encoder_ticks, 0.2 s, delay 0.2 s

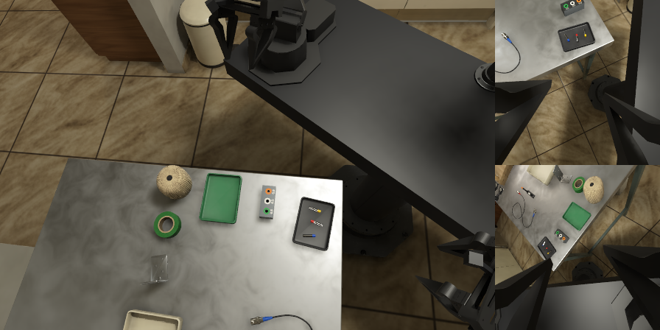R joints 17 -45 127 6 66 -161, 281 -382 266, 48 25 -84, 1 -96 -28, 66. L joints 49 7 101 19 47 124, 335 86 162, 11 -48 -87, -99 4 -15, 66. Camera 513 -80 676, -19 -33 -92, -68 72 -12
2239,1540,3489,2121,2797,221,66,2601,2126,3197,2264,2582,3458,66

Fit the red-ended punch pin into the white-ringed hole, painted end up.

2461,1612,3545,1910,2607,319,57,2601,2126,3197,2264,2582,3458,66
